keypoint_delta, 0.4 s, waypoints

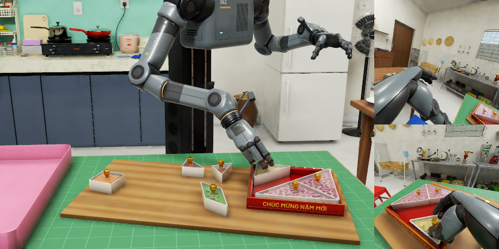R 220 439 1142, 56 83 1, 4 -2 -100, 28, tips 17 24 123, 26 69 125, 6 68 124, -13 40 63. L 520 187 1569, -27 55 -79, -84 27 47, 96, tips 17 13 122, 29 -106 123, 6 -107 125, -18 -107 121. Base. Camera 512, 0 28 96, 100 1 0

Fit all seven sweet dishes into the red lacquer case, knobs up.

R493463496500500500497500491t500499500i500502499m500502500r500500503 L500500500 B500500500
